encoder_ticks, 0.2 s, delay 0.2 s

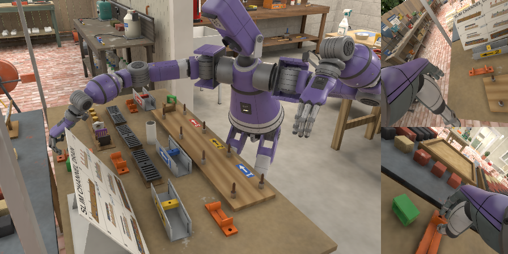R joints 116 56 -99 46 77 -49 35, 637 -564 43, 0 1 -100, 81 -59 -1, 20, tips 15 29 124, 24 65 125, 6 64 125, -10 40 66. L joints 140 73 -73 106 91 -90 24, 480 325 318, 0 0 -100, -99 17 0, 96, tips 15 12 123, 21 -106 124, 4 -106 125, -13 -107 122. Torso joints 394. Base. Camera 1324 423 728, -77 -43 -47, -49 87 0
3369,2690,925,2577,2919,1494,2444,20,15,29,124,24,65,125,6,64,125,-10,40,66,3643,2880,1218,3249,3085,1021,2321,96,15,12,123,21,-106,124,4,-106,125,-13,-107,122,394,0,0,2048

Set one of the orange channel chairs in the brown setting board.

3354,2689,927,2576,2916,1509,2449,20,15,30,124,24,65,125,6,64,125,-10,40,66,3643,2880,1218,3249,3085,1021,2320,96,15,12,123,21,-106,124,4,-106,125,-13,-107,122,394,0,0,2048
